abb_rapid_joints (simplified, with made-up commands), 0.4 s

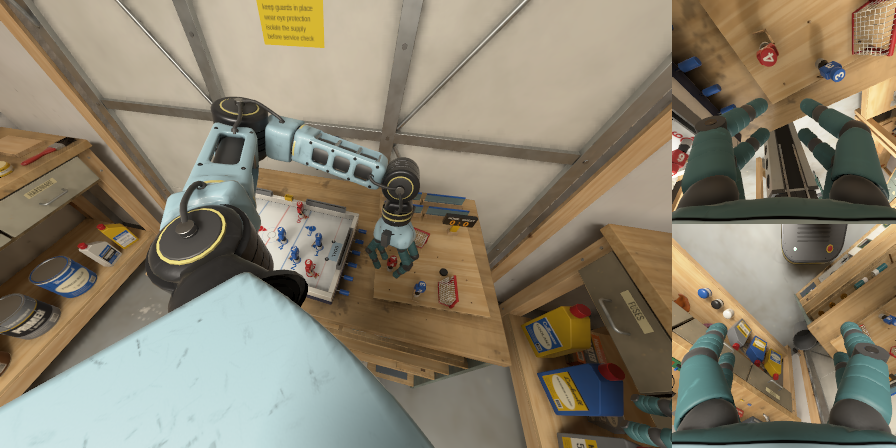R joints -18 134 35 127 -50 73 142, 358 -202 289, 0 0 -100, 0 100 0, 112, tips 19 -66 131, 19 66 131, -19 66 131, -19 -66 131. L joints 95 69 -107 124 -83 72 -22, 369 205 123, -10 -22 -97, 28 -94 19, 32, tips 19 24 131, 19 -24 131, -19 -24 131, -19 24 131. Torso joints 766. Base. Head 53 50. Camera 99 63 602, 38 52 -77, 80 -60 0
T_ROB_R: MoveAbsJ [-17.9,134.2,35.1,127.0,-50.2,73.3,141.7], v10, fine, tool0;
T_ROB_R: g_MoveTo 111.7;
T_ROB_R: Set_thumb [18.6,-65.9,131.2];
T_ROB_R: Set_index [18.6,65.7,131.2];
T_ROB_R: Set_middle [-18.6,65.7,131.2];
T_ROB_R: Set_ring [-18.6,-65.7,131.2];
T_ROB_L: MoveAbsJ [95.2,69.0,-106.7,123.8,-82.5,72.1,-22.5], v10, fine, tool0;
T_ROB_L: g_MoveTo 32.0;
T_ROB_L: Set_thumb [18.8,23.9,130.8];
T_ROB_L: Set_index [18.6,-24.3,131.3];
T_ROB_L: Set_middle [-18.6,-24.2,131.0];
T_ROB_L: Set_ring [-18.6,24.3,131.0];
Set_torso [766.1];
Set_base [0.0,0.0,0.0];
Set_head [53.4,49.9];

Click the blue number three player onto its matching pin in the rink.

T_ROB_R: MoveAbsJ [-17.7,134.1,35.0,127.2,-50.1,73.3,141.7], v10, fine, tool0;
T_ROB_L: MoveAbsJ [91.8,45.4,-106.7,106.5,-75.7,70.1,9.4], v300, fine, tool0;
T_ROB_L: g_MoveTo 31.7;
T_ROB_L: Set_thumb [18.8,23.5,130.6];
T_ROB_L: Set_index [18.6,-24.2,131.4];
T_ROB_L: Set_middle [-18.6,-24.0,130.8];
T_ROB_L: Set_ring [-18.6,24.1,130.8];
Set_head [53.2,50.0];
